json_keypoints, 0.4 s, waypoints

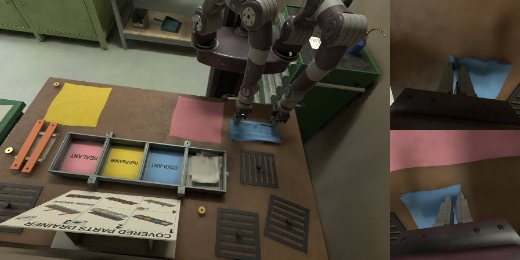R 304 17 14, 5 0 -100, -100 0 -5, 12. L 298 205 14, 3 0 -100, 100 0 3, 13. Base. Camera 890 -208 812, -53 2 -85, -9 99 8
{"right": {"points": [298.5, 17.3, 133.9, 320.2, 17.4, 14.8, 288.0, 17.4, 13.2]}, "left": {"points": [294.1, 204.6, 133.8, 314.6, 204.7, 14.4, 281.9, 204.6, 13.3]}, "base": [0.0, 0.0, 0.000]}

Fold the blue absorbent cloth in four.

{"right": {"points": [299.2, 17.3, 129.9, 317.7, 17.4, 10.6, 290.5, 17.4, 9.4]}, "left": {"points": [295.2, 204.7, 131.9, 312.3, 204.7, 12.4, 284.6, 204.6, 11.6]}, "base": [0.1, 0.6, 0.000]}
